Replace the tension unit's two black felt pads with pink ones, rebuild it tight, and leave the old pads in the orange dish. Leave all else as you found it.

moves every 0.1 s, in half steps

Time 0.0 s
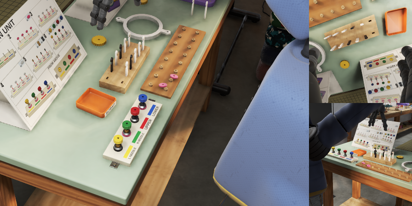C543 R484735603500600500432500427152t500408677i515590678m485590678e585646647

R501498496
B495500506
B482501520
B467502535
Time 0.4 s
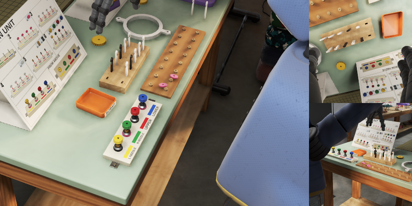C543 R484736596500600499435499424152t500408677i515590678m485590678e583646644

B458502544
B459501543
B471501532
B486501515
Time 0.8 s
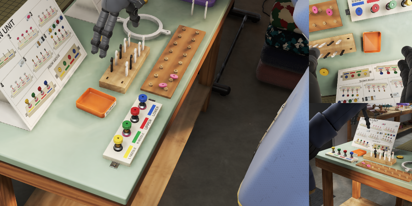C543 R486734568499600500444500417152t500408677i515590678m485590678e578646628

hold
hold
hold
hold
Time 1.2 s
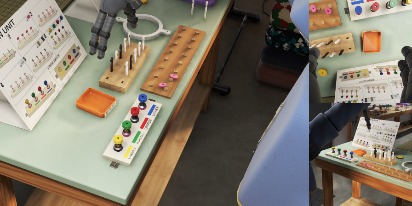C543 R485735570500600500443500418152t500408677i515590678m485590678e578646627

hold
hold
R498500499
hold
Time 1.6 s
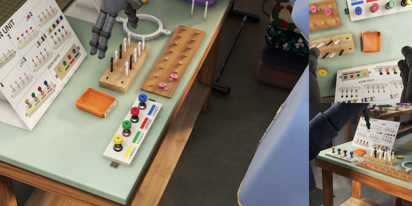C543 R485735569500600500443500418152t500408677i515590678m485590678e578646627

hold
R503498492t500501500i500499500m500499500
R504502476500504500500t500509500i500491500m500491500e500490489
R508508454500510500500t500512500i500488500m500488500e499474472
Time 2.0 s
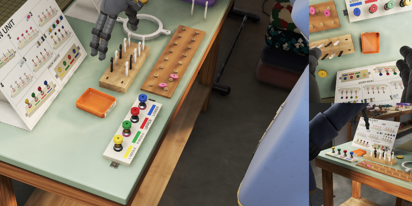C543 R485736567500600500442500419148t500414677i515584679m485584679e578645627

R512514424500516500500t500511499i500489499m500489499e500456451
R518520400500520500500t500508499i500490499m500490499e499446436
R521524387500524500500t500507500i500489500m500489500e496448428
R522526378499526502500t500506500i500488500m500488500e478476443
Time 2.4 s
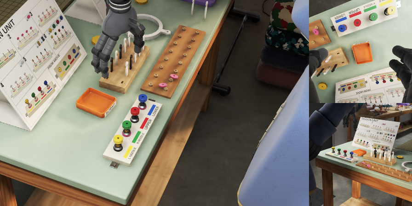C543 R489741546500600501430501429122t500426677i515570678m485570678e577634613

R523528376499528502500t500506500i500489500m500489500e457506459
R523530375497528501500t500507500i500495500m500495500e445520463
R523530376498528499500t500508500i500496500m500496500e443524458
R522526374498526499500t500501500i500499500m500499500e441524451
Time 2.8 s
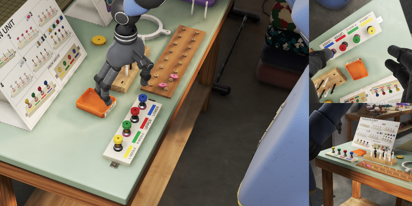C543 R493747524500600501418500443107t500433677i515562678m485562678e567635602

R520524384498524499500t500506501i500490500m500490500e445524453
R519522399497522501500t500501500i500499500m500499500e452522457
R514516424497516501500t500507500i500495500m500495500e465518468
R510512448498510499500t500502499i500504500m500504500
